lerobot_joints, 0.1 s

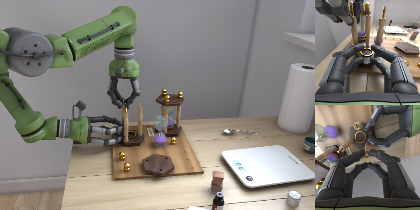R joints -41 14 45 44 133 130 7, 461 136 126, 0 0 -100, -98 22 0, 8, tips 18 -12 146, 18 12 146, -18 5 145, -18 -5 145. L joints -51 -30 16 81 68 66 4, 438 85 49, 98 11 -16, 11 -99 1, 13, tips 18 15 146, 18 -15 146, -18 -16 146, -18 14 146. Torso joints 725. Base. Camera 414 -733 506, 16 90 -41, 99 -16 4
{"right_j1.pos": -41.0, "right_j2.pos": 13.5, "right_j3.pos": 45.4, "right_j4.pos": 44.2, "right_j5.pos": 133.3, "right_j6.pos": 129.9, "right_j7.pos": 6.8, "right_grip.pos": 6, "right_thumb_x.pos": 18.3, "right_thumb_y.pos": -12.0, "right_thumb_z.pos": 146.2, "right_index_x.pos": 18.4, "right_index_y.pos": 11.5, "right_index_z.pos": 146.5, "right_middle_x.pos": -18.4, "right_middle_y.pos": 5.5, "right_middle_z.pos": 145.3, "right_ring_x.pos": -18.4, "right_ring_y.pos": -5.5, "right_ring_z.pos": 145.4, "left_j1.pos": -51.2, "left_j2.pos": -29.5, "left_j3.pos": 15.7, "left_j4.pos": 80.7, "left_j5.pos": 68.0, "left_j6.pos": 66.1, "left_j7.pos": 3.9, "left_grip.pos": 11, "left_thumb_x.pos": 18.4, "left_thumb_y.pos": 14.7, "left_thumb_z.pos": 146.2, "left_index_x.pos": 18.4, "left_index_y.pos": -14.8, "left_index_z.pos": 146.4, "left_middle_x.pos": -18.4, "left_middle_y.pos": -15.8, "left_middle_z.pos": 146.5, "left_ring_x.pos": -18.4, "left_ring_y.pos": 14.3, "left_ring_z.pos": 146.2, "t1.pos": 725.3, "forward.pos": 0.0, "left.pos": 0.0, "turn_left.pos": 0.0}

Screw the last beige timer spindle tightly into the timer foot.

{"right_j1.pos": -40.2, "right_j2.pos": 15.6, "right_j3.pos": 41.5, "right_j4.pos": 46.8, "right_j5.pos": 132.4, "right_j6.pos": 130.9, "right_j7.pos": 27.1, "right_grip.pos": 0, "right_thumb_x.pos": 18.4, "right_thumb_y.pos": -1.9, "right_thumb_z.pos": 141.9, "right_index_x.pos": 18.4, "right_index_y.pos": -5.8, "right_index_z.pos": 138.6, "right_middle_x.pos": -18.4, "right_middle_y.pos": -8.5, "right_middle_z.pos": 138.1, "right_ring_x.pos": -18.4, "right_ring_y.pos": 8.5, "right_ring_z.pos": 138.2, "left_j1.pos": -50.9, "left_j2.pos": -29.4, "left_j3.pos": 15.3, "left_j4.pos": 80.1, "left_j5.pos": 68.7, "left_j6.pos": 65.5, "left_j7.pos": 4.4, "left_grip.pos": 11, "left_thumb_x.pos": 18.4, "left_thumb_y.pos": 14.7, "left_thumb_z.pos": 146.1, "left_index_x.pos": 18.4, "left_index_y.pos": -15.4, "left_index_z.pos": 147.1, "left_middle_x.pos": -18.4, "left_middle_y.pos": -17.4, "left_middle_z.pos": 147.7, "left_ring_x.pos": -18.4, "left_ring_y.pos": 15.3, "left_ring_z.pos": 147.1, "t1.pos": 724.6, "forward.pos": 0.0, "left.pos": 0.0, "turn_left.pos": 0.0}
